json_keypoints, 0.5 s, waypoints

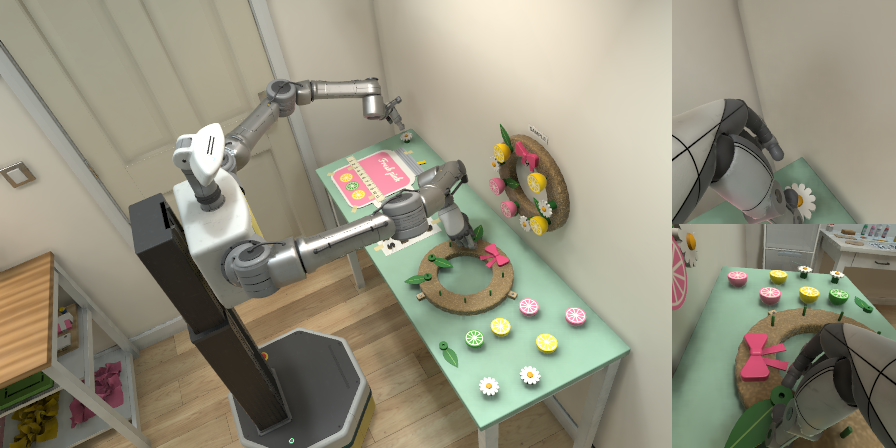R 730 -159 44, 42 -12 -90, -40 -92 -6, 8, tips 17 33 121, 18 69 123, 7 48 73, -11 45 64. L 815 482 90, 46 -11 -88, -24 -97 0, 21, tips 15 -24 122, 17 -77 123, 7 -47 80, -11 -43 71. Base. Camera 155 -1113 1301, 13 71 -70, 90 -37 -21
{"right": {"points": [679.1, -144.8, 151.9, 735.3, -146.0, 44.9, 724.0, -172.1, 43.1], "thumb": [16.9, 33.4, 121.4], "index": [18.1, 68.5, 123.3], "middle": [6.9, 47.5, 72.8], "ring": [-10.7, 45.2, 64.2]}, "left": {"points": [760.2, 495.4, 195.7, 810.1, 461.8, 89.8, 819.8, 501.8, 89.7], "thumb": [15.4, -24.5, 121.9], "index": [17.2, -76.6, 123.3], "middle": [7.1, -46.9, 80.0], "ring": [-10.9, -43.3, 71.3]}, "base": [0.0, 0.0, 0.000]}

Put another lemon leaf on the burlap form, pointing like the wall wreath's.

{"right": {"points": [679.2, -145.2, 135.1, 734.6, -148.0, 28.0, 724.8, -170.8, 26.4], "thumb": [16.9, 35.5, 120.8], "index": [18.4, 65.9, 122.6], "middle": [6.9, 47.5, 73.8], "ring": [-10.6, 44.2, 65.2]}, "left": {"points": [760.3, 494.8, 195.7, 810.2, 461.5, 89.7, 819.9, 501.4, 89.7], "thumb": [15.4, -25.0, 121.9], "index": [17.0, -76.7, 123.2], "middle": [7.1, -47.0, 80.1], "ring": [-10.9, -43.2, 71.4]}, "base": [0.0, -0.1, 0.000]}
